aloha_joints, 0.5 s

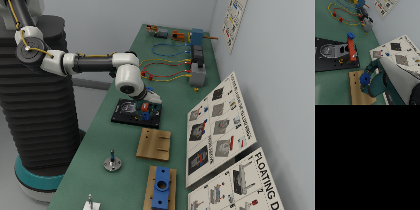R joints 19 54 70 76 -71 -49, 461 -548 951, 0 -1 -100, 87 50 -1, 30, tips 15 21 124, 24 67 126, 7 66 125, -10 43 56, -22 42 51. Torso joints 442. Base. Camera 278 -1220 1511, 26 77 -59, 96 -25 10
[0.338, 0.934, 1.229, 1.328, -1.242, -0.849, 0.32, 0.015, 0.021, 0.124, 0.024, 0.067, 0.126, 0.007, 0.066, 0.125, -0.010, 0.043, 0.056, -0.022, 0.042, 0.051, 0.442, 0.000, 0.000, 0.000]

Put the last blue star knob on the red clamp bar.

[0.595, 0.743, 1.147, 1.258, -1.703, -1.323, 0.16, 0.017, 0.038, 0.120, 0.022, 0.057, 0.123, 0.006, 0.060, 0.122, -0.011, 0.044, 0.055, -0.021, 0.042, 0.051, 0.442, 0.000, 0.000, 0.000]
